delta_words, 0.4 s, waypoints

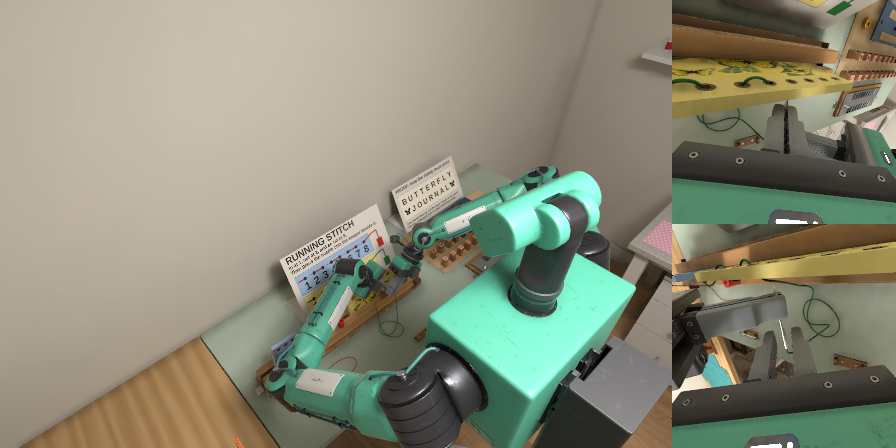R 123 1138 948, -48 79 -39, 58 62 53, 18. L 93 1138 972, 47 79 39, 60 -61 51, 3. Base. Camera 1279, -3 66 75, 100 5 0

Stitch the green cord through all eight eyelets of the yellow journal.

R up 1 away 1 tipnear 1 close 18 L right 0 tipaway 1 close 3 B500500500
